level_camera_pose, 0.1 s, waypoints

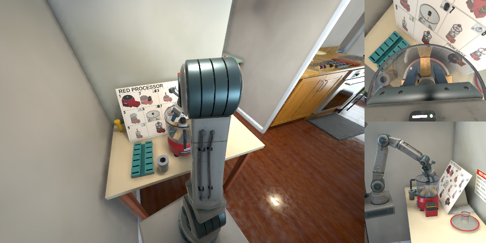R -41 458 560, -36 91 20, 48 0 87, 41. Base. Camera 684, 0 66 75, 100 0 0
R490614390464591520548500587041 B500500500

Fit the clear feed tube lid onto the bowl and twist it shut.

R495599393466591523557500582041
